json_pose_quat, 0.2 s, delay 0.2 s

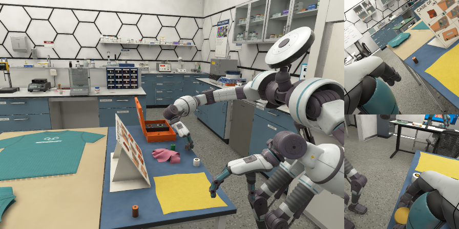R 562 -246 847, -38 -3 -92, -6 100 0, 33, tips 21 32 153, 30 83 154, 5 87 155. L 590 442 970, 18 -3 -98, -97 14 -18, 119, tips 22 14 152, 30 -130 154, 6 -130 154. Base. Camera 931 1057 1445, -18 -94 -28, -98 18 3
{"right": {"position": [0.562, -0.246, 0.847], "rotation": [0.196, 0.028, -0.980, 0.007], "gripper": 0.033, "thumb": [0.021, 0.032, 0.153], "index": [0.030, 0.083, 0.154], "middle": [0.005, 0.087, 0.155]}, "left": {"position": [0.590, 0.442, 0.970], "rotation": [0.057, -0.651, 0.753, -0.069], "gripper": 0.119, "thumb": [0.022, 0.014, 0.152], "index": [0.030, -0.130, 0.154], "middle": [0.006, -0.130, 0.154]}, "base": [0.000, 0.000, 0.000]}

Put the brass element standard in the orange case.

{"right": {"position": [0.570, -0.237, 0.851], "rotation": [0.049, 0.028, -0.998, 0.003], "gripper": 0.018, "thumb": [0.024, 0.065, 0.142], "index": [0.029, 0.062, 0.148], "middle": [0.006, 0.074, 0.150]}}
